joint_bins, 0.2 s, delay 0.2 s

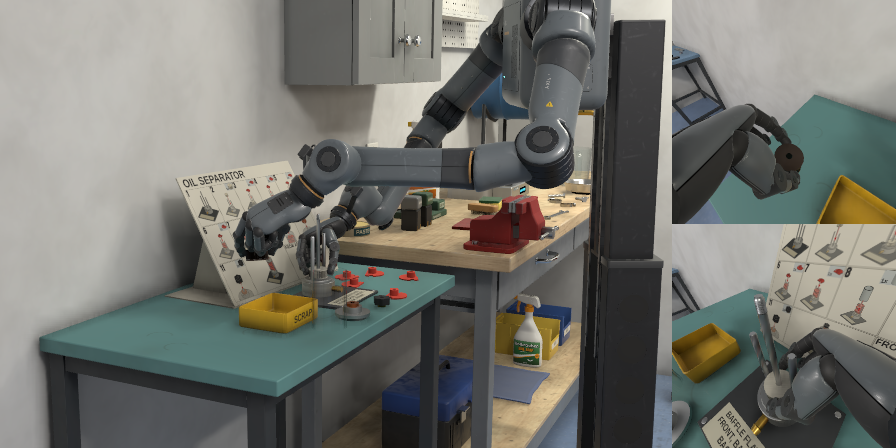R joints 32 41 -79 77 -20 -10 137, 549 -35 58, -5 64 -77, 100 -3 -9, 24, tips 17 17 124, 25 69 125, 6 45 63, -14 43 57. L joints 7 39 -17 94 26 -47 66, 634 322 174, 22 -45 -86, -85 -53 6, 21, tips 17 -21 123, 26 -72 125, 6 -45 63, -14 -43 56. Torso joints 889. Base. Camera 445 1897 502, 3 -98 -17, -100 -3 0

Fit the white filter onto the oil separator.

128 129 128 129 128 128 128 76 128 125 128 128 130 128 128 128 128 128 128 128 128 128 128 128 128 128 128 16 128 128 128 128 128 128 128 128 128 128 128 128 128 128 128 128
